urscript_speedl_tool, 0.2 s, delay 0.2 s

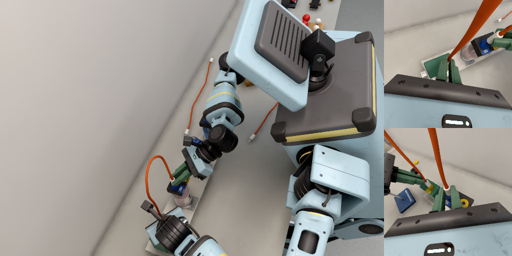R -166 913 556, -79 53 -32, -37 1 93, 14. L -208 943 438, -32 77 56, 84 -5 54, 5. Base. Camera 1103, -9 76 64, 99 12 0

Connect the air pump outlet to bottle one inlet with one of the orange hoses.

speedl(in_tool([0.000, 0.000, 0.000, 0.00, 0.00, 0.00]), a=5) # right
rq_move(255) # right
speedl(in_tool([-0.010, -0.003, 0.033, -0.01, 0.25, 0.12]), a=5) # left
rq_move(177) # left
set_base([0.000, 0.000, 0.00])
